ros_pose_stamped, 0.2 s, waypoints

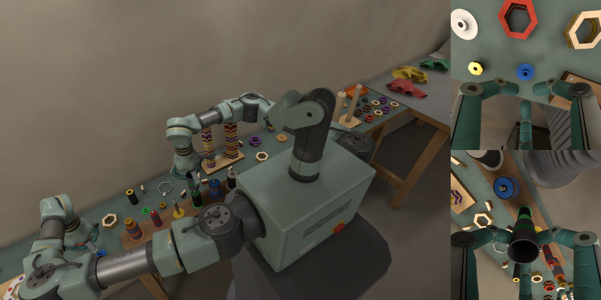R 390 163 188, 0 0 -100, -49 87 0, 37, tips 0 -29 132, 22 11 132, -22 12 132. L 406 573 78, 0 0 -100, 76 -65 0, 25, tips 0 20 133, 18 -10 133, -18 -10 133. Base. Camera -229 330 924, 64 -33 -69, -52 -85 -7
right_pose: {position: {x: 0.3897, y: 0.1633, z: 0.1880}, orientation: {x: 0.254, y: -0.967, z: -0.001, w: 0.001}}
right_gripper: {position: 0.0368}
right_thumb: {thumb_x: 0.0000, thumb_y: -0.0294, thumb_z: 0.1316}
right_index: {index_x: 0.0219, index_y: 0.0113, index_z: 0.1317}
right_middle: {middle_x: -0.0223, middle_y: 0.0118, middle_z: 0.1318}
left_pose: {position: {x: 0.4062, y: 0.5728, z: 0.0778}, orientation: {x: 0.908, y: 0.419, z: -0.002, w: 0.001}}
left_gripper: {position: 0.0246}
left_thumb: {thumb_x: 0.0000, thumb_y: 0.0202, thumb_z: 0.1326}
left_index: {index_x: 0.0177, index_y: -0.0099, index_z: 0.1329}
left_middle: {middle_x: -0.0176, middle_y: -0.0103, middle_z: 0.1327}
base: {forward: 0.0000, left: 0.0000, turn_left: 0.000}

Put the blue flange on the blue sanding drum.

right_pose: {position: {x: 0.3904, y: 0.1636, z: 0.1568}, orientation: {x: 0.255, y: -0.967, z: -0.001, w: 0.001}}
right_gripper: {position: 0.0219}
right_thumb: {thumb_x: 0.0000, thumb_y: -0.0228, thumb_z: 0.1283}
right_index: {index_x: 0.0177, index_y: 0.0071, index_z: 0.1290}
right_middle: {middle_x: -0.0164, middle_y: 0.0065, middle_z: 0.1286}
left_pose: {position: {x: 0.4060, y: 0.5736, z: 0.0389}, orientation: {x: 0.908, y: 0.419, z: -0.002, w: 0.002}}
left_gripper: {position: 0.0244}
left_thumb: {thumb_x: 0.0000, thumb_y: 0.0204, thumb_z: 0.1318}
left_index: {index_x: 0.0179, index_y: -0.0099, index_z: 0.1331}
left_middle: {middle_x: -0.0173, middle_y: -0.0107, middle_z: 0.1331}
base: {forward: 0.0000, left: -0.0002, turn_left: 0.000}
